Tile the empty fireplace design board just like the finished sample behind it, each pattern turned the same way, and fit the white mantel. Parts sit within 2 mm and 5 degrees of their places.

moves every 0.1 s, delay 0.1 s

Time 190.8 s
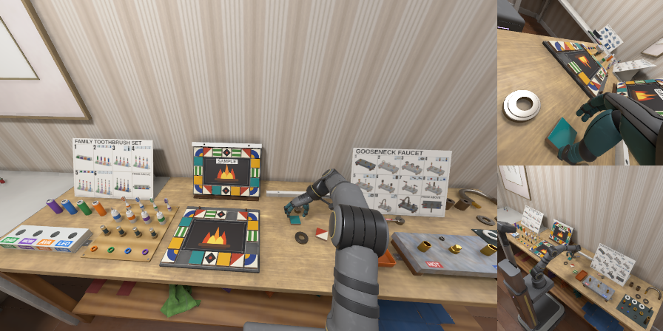C534 R555639373498600500400498500053t513506605i518572606m504572605e559568305

R501505500
R501511500
R501515500
R500516500
R500514500
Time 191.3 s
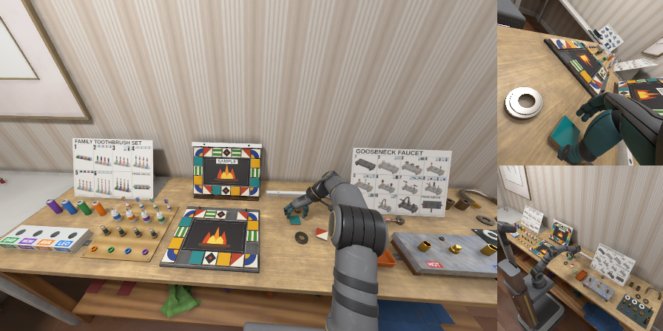C534 R555642373498600500400498500053t513506605i518572606m504572605e559570306

R500511500t500503500i500499500m500497500
R501506500t500508500i500493500m500495500
R500503500t500505500i500490500
Rt500504500i500496500m500495500
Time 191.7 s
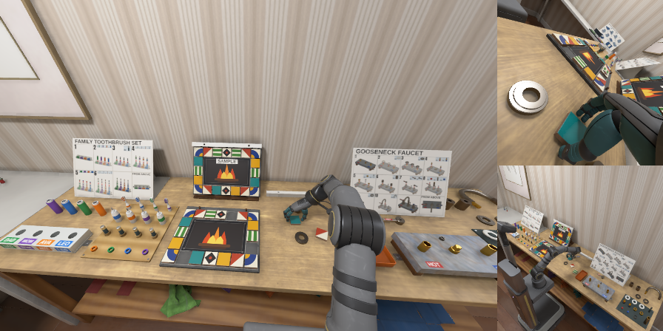C534 R555646373498600500400498500049t513509605i518571606m504569605e559570307

Rt500504500i500495500m500495500
Rt500501500i500498499m499500500
Rt500507499i499493499m500499500
R501500500t501514498i499490498m500497499
Rt501518497i499488498m500495499
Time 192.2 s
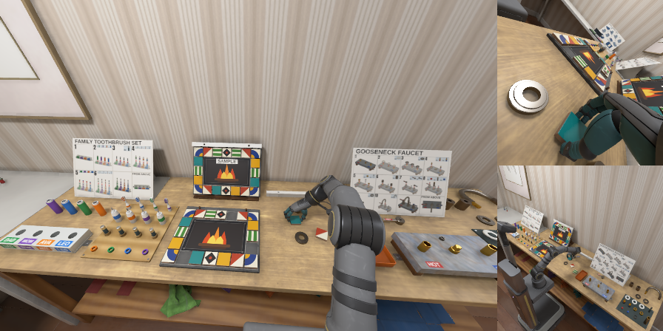C534 R555646373498600500400498500040t513512604i518564605m504565605e559571307

hold
Rt501518497i500486498m500494499
R501500500
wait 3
R500488499
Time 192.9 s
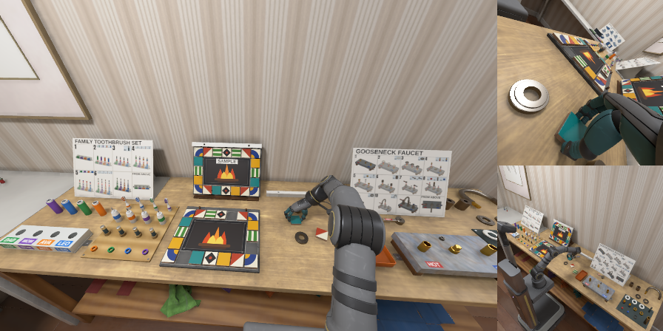C534 R555646373498600500400498500039t513513604i518564606m503565605e559571307

R498475498
R489463492e489482485
R478459485
R465466476500501500500t502517497i499488497m500495499
